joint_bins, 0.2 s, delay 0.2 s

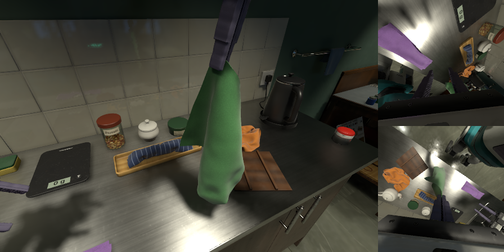R joints -24 141 61 84 -41 101 19, 407 -215 1306, 11 16 -98, -39 91 10, 2. L joints 103 68 -92 107 128 -69 -82, 439 174 1091, 6 -66 -75, 87 -33 37, 50. Torso joints 384. Base. Head -25 33. Camera 150 -38 1373, 76 -35 -55, -42 -91 0

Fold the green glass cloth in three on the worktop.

125 129 131 127 124 131 102 8 123 129 129 132 133 139 136 99 128 128 128 128 128 128
